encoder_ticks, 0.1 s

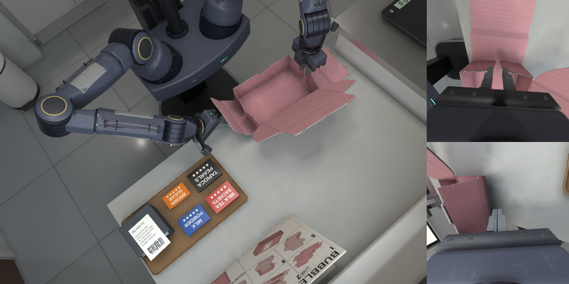R joints 57 53 60 120 -39 33 -151, 399 -110 48, 8 69 -72, -9 -72 -69, 0. L joints 12 29 17 108 -37 52 -68, 436 215 80, 0 0 -100, 99 -11 0, 20. Torso joints 479. Base. Camera 821 -306 1051, -37 12 -92, 61 78 -14
2702,2654,2736,3411,1601,2425,334,0,2182,2376,2245,3279,1627,2634,1279,20,479,0,0,2048

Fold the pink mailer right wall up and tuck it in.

2688,2629,2748,3412,1611,2433,353,40,2183,2380,2243,3282,1626,2630,1280,22,478,0,0,2048
